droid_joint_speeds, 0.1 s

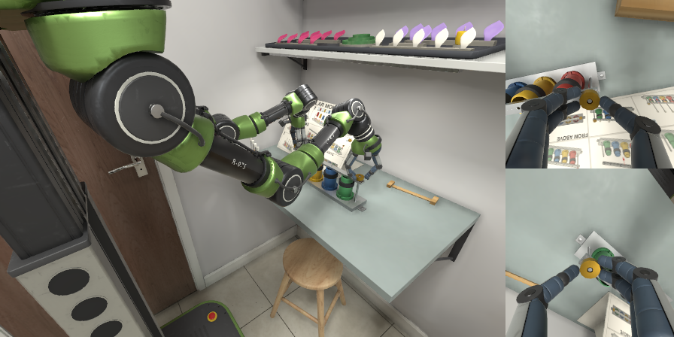R joints -11 40 70 -32 -86 -128, 723 -149 995, -1 1 -100, -71 71 2, 26, tips 0 -23 144, 12 20 146, -12 20 146. L joints -9 44 62 -39 -97 -106, 725 181 995, 0 -2 -100, 30 95 -2, 26, tips 0 22 145, 12 -21 146, -12 -21 146. Torso joints 665. Base. Camera 51 -568 1484, 43 74 -52, 84 -54 -8

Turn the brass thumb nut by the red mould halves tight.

[0.02, -0.02, 0.03, 0.08, 0.02, -0.10, 0.97, 0.000, 0.116, -0.070, 0.000, -0.091, -0.048, 0.000, -0.090, -0.048, 0.00, -0.01, 0.01, 0.00, -0.02, 0.06, 0.94, 0.000, -0.093, -0.042, 0.000, 0.072, -0.027, 0.000, 0.074, -0.027, -0.001, 0.000, 0.000, 0.00]
